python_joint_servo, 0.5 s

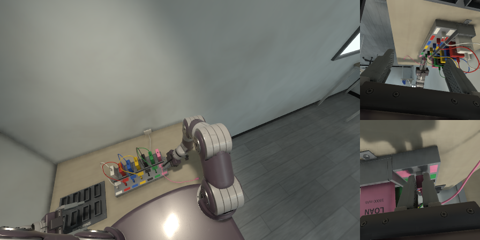R joints 7 46 67 59 -105 -46 10, 372 -72 56, -1 70 -71, -100 -1 0, 15. L joints 63 33 40 96 -147 -53 -2, 246 342 192, 15 -67 -73, 99 8 13, 94. Torso joints 846. Base. Camera 14 -29 914, 61 -26 -75, -39 -92 0
right.servo_j([0.131, 0.801, 1.177, 1.037, -1.830, -0.805, 0.167])
right.gripper.move(0.015)
left.servo_j([1.107, 0.567, 0.690, 1.677, -2.560, -0.919, -0.032])
left.gripper.move(0.094)
torso.move(0.846)
base.move(0.000, 0.000, 0.000)

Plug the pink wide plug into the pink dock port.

right.servo_j([0.132, 0.833, 1.171, 1.016, -1.826, -0.806, 0.161])
right.gripper.move(0.000)
left.servo_j([1.106, 0.568, 0.689, 1.676, -2.560, -0.919, -0.031])
